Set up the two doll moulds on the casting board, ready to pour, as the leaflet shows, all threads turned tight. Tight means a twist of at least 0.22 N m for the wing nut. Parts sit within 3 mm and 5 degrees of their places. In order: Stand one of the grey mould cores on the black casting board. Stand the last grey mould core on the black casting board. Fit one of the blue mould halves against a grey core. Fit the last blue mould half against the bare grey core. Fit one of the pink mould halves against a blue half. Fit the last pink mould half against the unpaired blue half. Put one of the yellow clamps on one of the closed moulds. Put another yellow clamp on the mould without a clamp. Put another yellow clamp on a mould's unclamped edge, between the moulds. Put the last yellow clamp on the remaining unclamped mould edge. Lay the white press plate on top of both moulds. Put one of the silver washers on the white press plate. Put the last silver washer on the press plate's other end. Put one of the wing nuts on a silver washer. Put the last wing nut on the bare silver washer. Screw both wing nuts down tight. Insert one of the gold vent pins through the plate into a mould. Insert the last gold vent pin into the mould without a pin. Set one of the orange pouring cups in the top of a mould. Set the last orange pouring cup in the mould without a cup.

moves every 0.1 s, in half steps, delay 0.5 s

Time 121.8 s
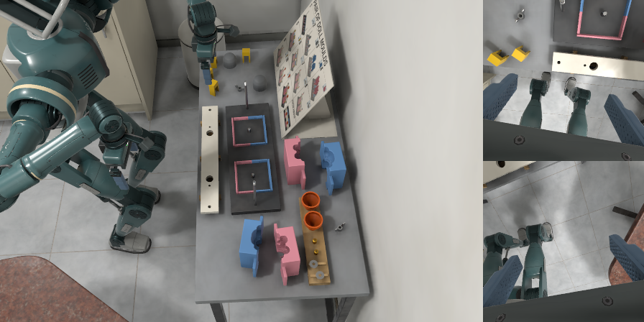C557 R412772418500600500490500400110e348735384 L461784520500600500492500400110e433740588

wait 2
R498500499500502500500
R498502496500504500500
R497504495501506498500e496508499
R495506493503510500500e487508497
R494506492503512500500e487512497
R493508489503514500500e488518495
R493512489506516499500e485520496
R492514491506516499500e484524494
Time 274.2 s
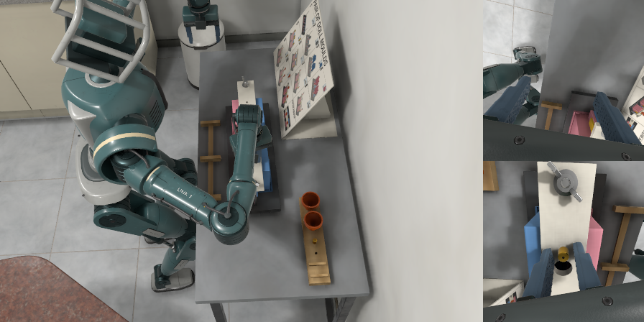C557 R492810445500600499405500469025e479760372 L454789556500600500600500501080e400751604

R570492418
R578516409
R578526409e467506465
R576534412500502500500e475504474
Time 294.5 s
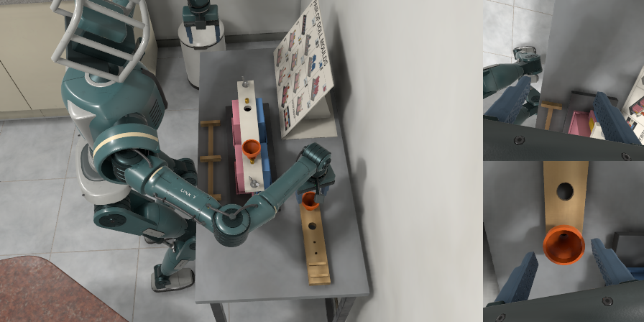C557 R536828423500600499404500471068e480766373 L454789556500600500600500501080e400750604

R500508500
hold
hold
R500500500500500500460
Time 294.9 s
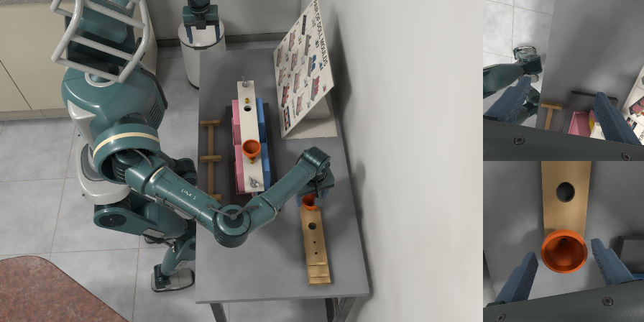C557 R536833423500600499404500471068e480768374 L454789556500600500600500501080e400750604

R500500500500500500460
R500500500500500500460
R500500500500500500460
R500500500500500500490
R500500500500500500490
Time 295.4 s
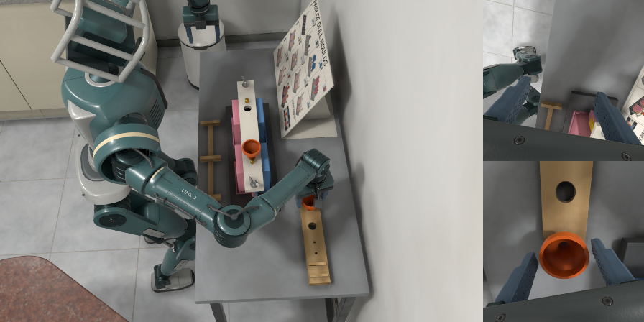C557 R536835423500600499404500471068e480769374 L454789556500600500600500501080e400750604

R500500500500500500490
hold
hold
hold
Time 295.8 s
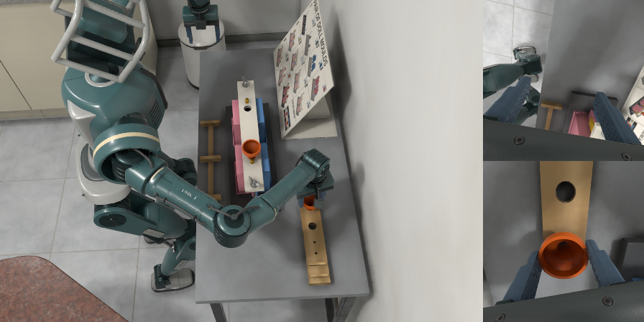C557 R536835423500600499404500471055e480769374 L454789556500600500600500501080e400750604

hold
R500484500
R500464500
R498432506
R490408515
R474402541e509460508
R457412568e513462516
R447424583499498502500
R443430588
R442436592500498500500
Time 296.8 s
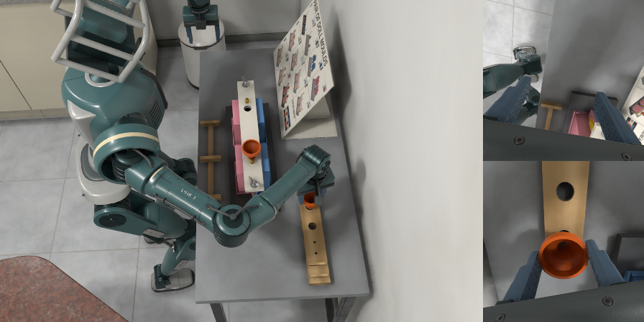C557 R535828423500600499404500471055e480767373 L454789556500600500600500501080e400750604

R441440594
R441448596
R438458600
R437472604500498500500
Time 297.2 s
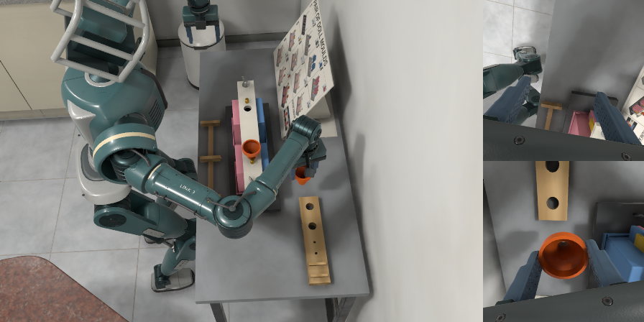C557 R528809435501600498404500471055e482759376 L454789556500600500600500501080e400750604

R435480607502498501500
R433494609
R436504608
R440510601
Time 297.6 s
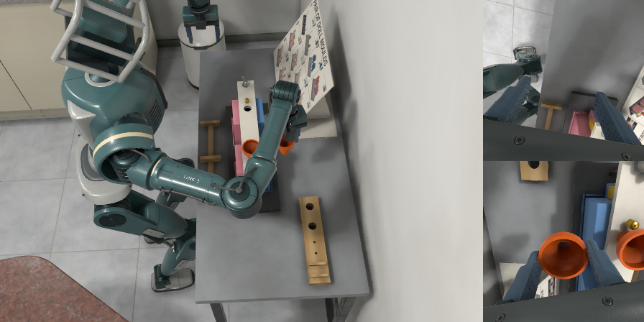C557 R516796455501600498404500470055e488754387 L454789556500600500600500501080e400750604

R443514593500498500500
R462520565
R479524535
R493518512
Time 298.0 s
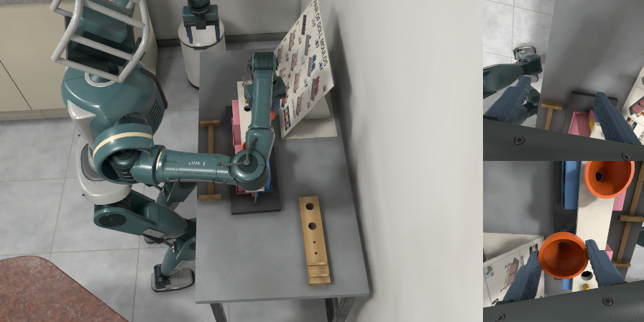C557 R502792477501600499405500470055e492751405 L454789556500600500600500501080e400750604

hold
hold
hold
R501504498
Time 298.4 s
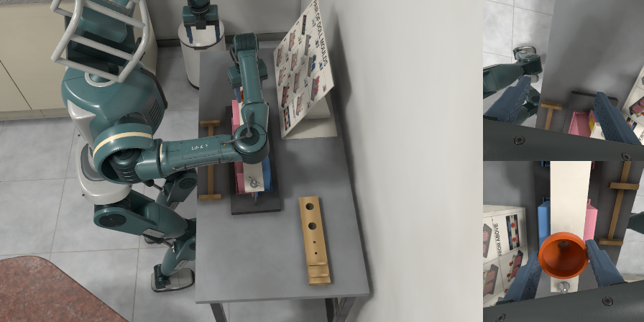C557 R491795496501600498405500469055e493751423 L454789556500600500600500501080e400750604

R501510498
R500514500
R500516500
R500518500
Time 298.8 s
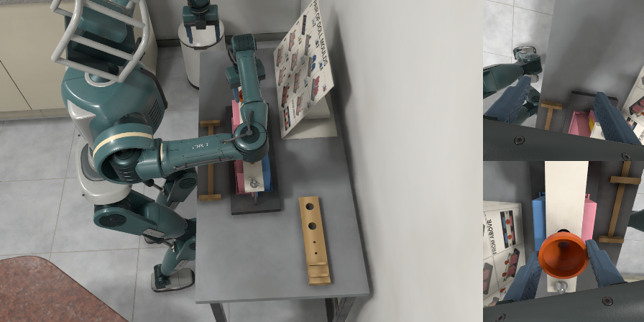C557 R490797498501600498405500469055e493753424 L454789556500600500600500501080e400750604

R500520500
R500516500
R500510500
hold
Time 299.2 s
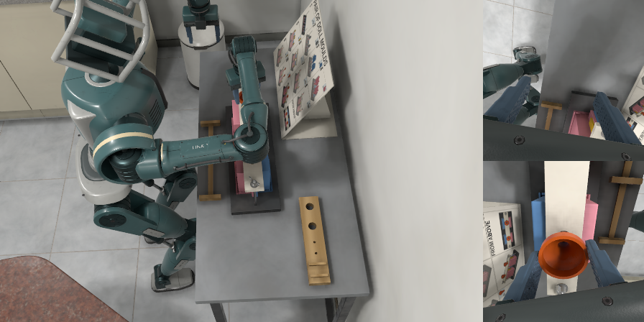C557 R490800497501600498405500469055e493754424 L454789556500600500600500501080e400750604

hold
R500502500502500501525
R500500500
R500498500
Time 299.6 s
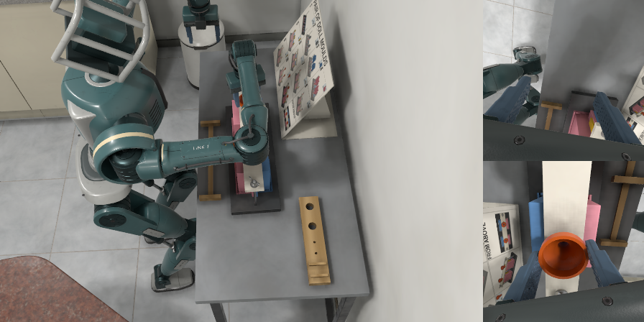C557 R490803497501600498405500469055e493756423 L454789556500600500600500501080e400750604

R500494500
R500486500
R498476499498502499500
R485454493498508499500e498466496
R469438484500516500500
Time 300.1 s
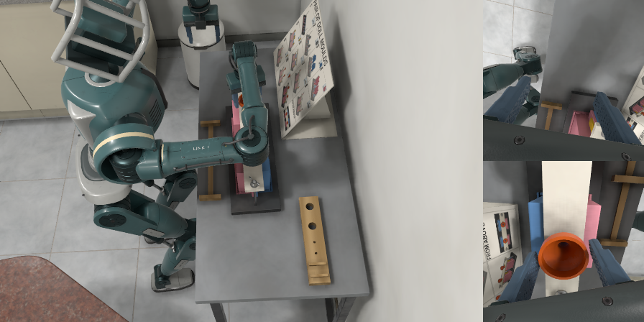C557 R490803497500600499405500469067e493756423 L454789556500600500600500501080e400750604

R439450467500532500500
R413476454500548500500
R400492448500556500500
R399494450500556500500
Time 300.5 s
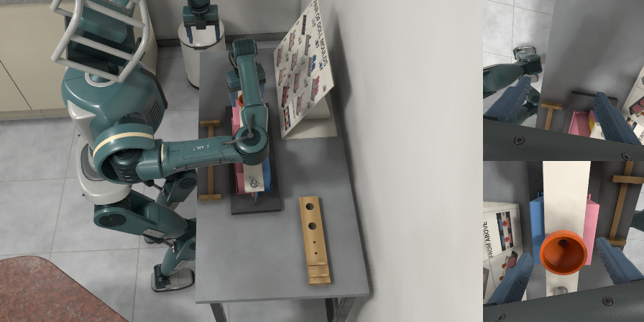C557 R490800497501600499405500469080e493754423 L454789556500600500600500501080e400750604

R403496451499552502500
R415498455499546502500
R439498467500534503500
R460500480502522501500
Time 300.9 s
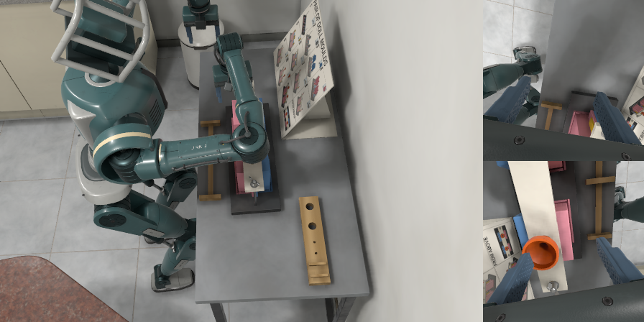C557 R478791491501600499400501491080e493748419 L454789556500600500600500501080e400750604

R479500491500512500500
hold
R500500500499500502500
hold
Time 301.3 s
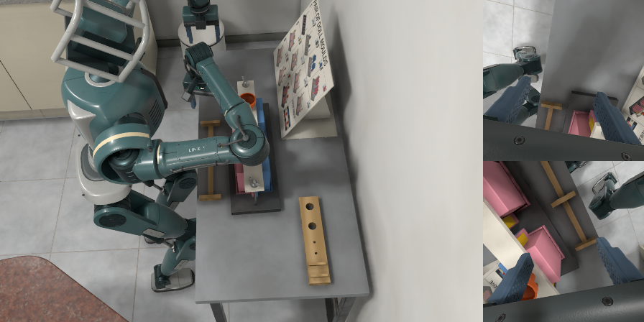C557 R459790481501600499404501527080e492744416 L454789556500600500600500501080e400750604

hold
hold
hold
hold
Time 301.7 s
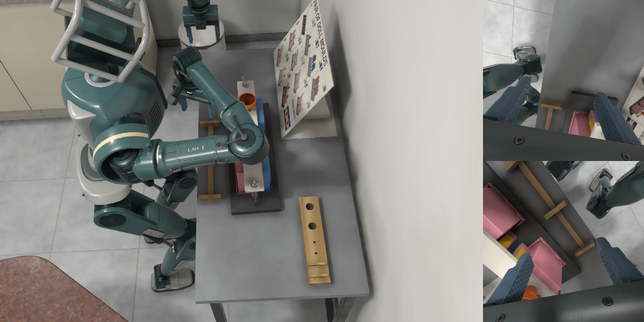C557 R453790479501600499407501538080e492743415 L454789556500600500600500501080e400750604

hold
hold
hold
hold
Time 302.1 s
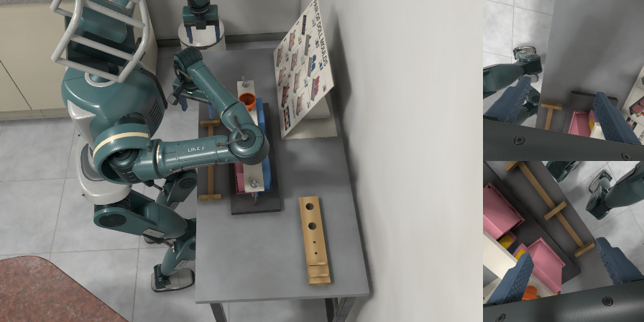C557 R453790479500600499407500537080e492743415 L454789556500600500600500501080e400750604

hold
hold
hold
hold
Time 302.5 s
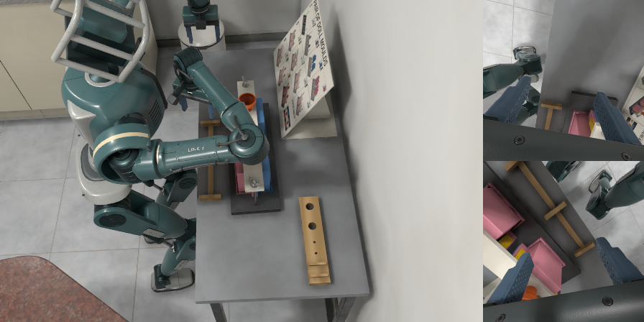C557 R453790479500600499407500537080e492743415 L454789556500600500600500501080e400750604

hold
hold
hold
hold
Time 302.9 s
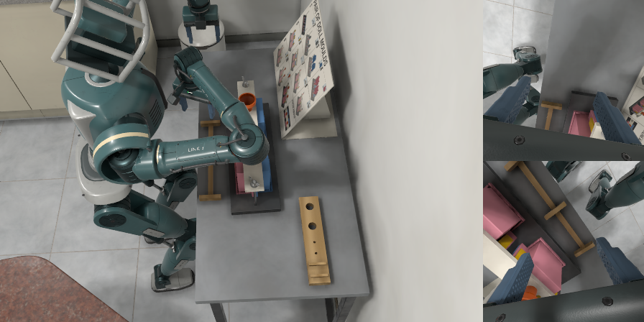C557 R453790479500600499407500537080e492743415 L454789556500600500600500501080e400750604

done
